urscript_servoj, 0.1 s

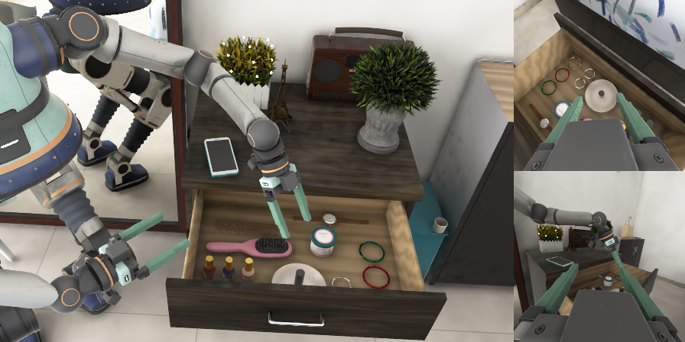R joints 71 12 -111 68 -144 -40 -143, 459 159 761, 2 100 1, 100 -2 0, 80. L joints 41 57 -42 82 55 -60 19, 573 425 684, 52 3 -85, 4 -100 -1, 64. Torso joints 182. Camera 1044 -212 1572, -51 53 -68, 69 72 5
servoj([1.2318, 0.2132, -1.9454, 1.1903, -2.5087, -0.6948, -2.4954]) # right
rq_move(1) # right
servoj([0.7072, 0.9915, -0.7305, 1.4315, 0.9584, -1.0479, 0.3335]) # left
rq_move(49) # left
set_torso([0.182])

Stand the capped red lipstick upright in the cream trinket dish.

servoj([1.2321, 0.2135, -1.9454, 1.1911, -2.5085, -0.6936, -2.4954]) # right
servoj([0.7513, 1.0304, -0.7035, 1.4962, 0.9951, -1.1378, 0.3412]) # left
